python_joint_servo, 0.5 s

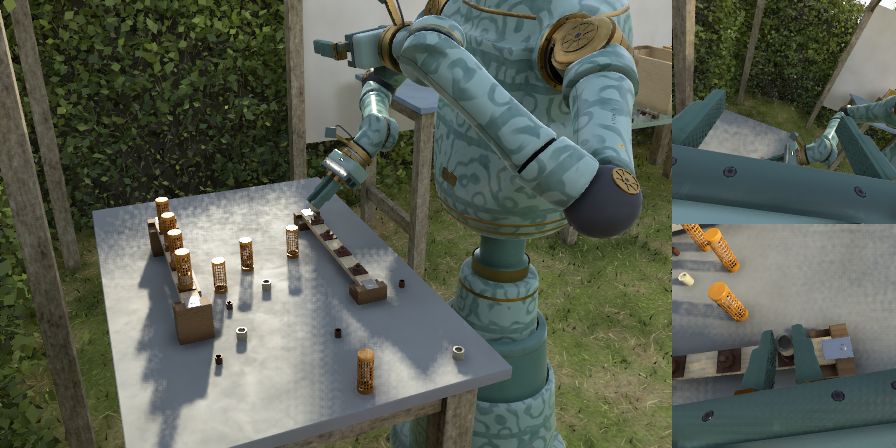R joints 20 53 -67 132 10 -79 -82, 376 -184 82, 75 12 -65, 14 -99 -2, 17. L joints 48 54 -26 128 -77 50 -34, 389 95 481, 19 -98 -7, -98 -19 10, 110. Torso joints 434. Base. Camera 740 1080 661, -28 -86 -44, -95 31 0
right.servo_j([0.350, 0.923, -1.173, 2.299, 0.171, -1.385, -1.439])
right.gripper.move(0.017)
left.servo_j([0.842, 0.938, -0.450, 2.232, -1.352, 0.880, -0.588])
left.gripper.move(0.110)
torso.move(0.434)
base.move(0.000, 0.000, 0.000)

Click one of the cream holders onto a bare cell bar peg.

right.servo_j([0.336, 0.895, -1.198, 2.209, 0.093, -1.307, -1.430])
right.gripper.move(0.000)
left.servo_j([0.846, 0.934, -0.455, 2.225, -1.354, 0.883, -0.591])
